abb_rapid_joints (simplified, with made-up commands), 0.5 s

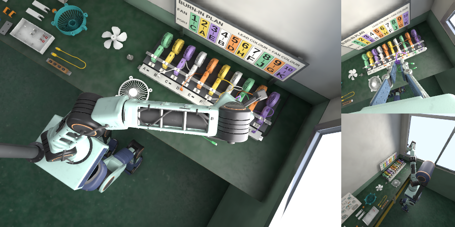R joints 39 33 -35 51 43 90 -54, 455 -458 493, 44 1 -90, -16 -98 -9, 15. Torso joints 372. Base. Camera 200 -396 1232, 16 12 -98, 52 -85 -1
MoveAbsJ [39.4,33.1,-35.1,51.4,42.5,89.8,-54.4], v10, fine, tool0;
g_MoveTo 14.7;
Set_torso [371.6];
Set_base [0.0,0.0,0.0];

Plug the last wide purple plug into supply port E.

g_MoveTo 0.3;
Set_base [0.0,0.2,0.0];
